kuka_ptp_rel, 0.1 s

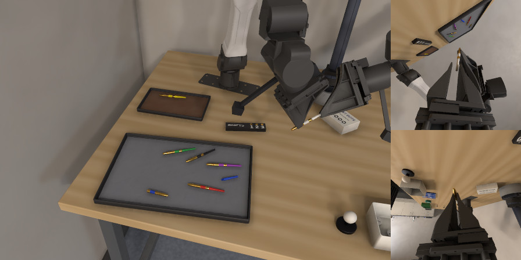R joints 35 15 89 69 55 -92, 332 -38 924, -23 53 -81, -80 -58 -15, 5. L joints 51 -24 149 -14 79 -47, 292 13 941, 43 -84 -35, 76 12 64, 16. Camera 958 11 1398, -69 -33 -64, -43 90 0

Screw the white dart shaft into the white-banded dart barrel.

R: GRIP(0.9)
L: PTP_REL {A1 0.00, A2 0.00, A3 0.00, A4 -1.34, A5 2.49, A6 12.45}
L: GRIP(15.9)
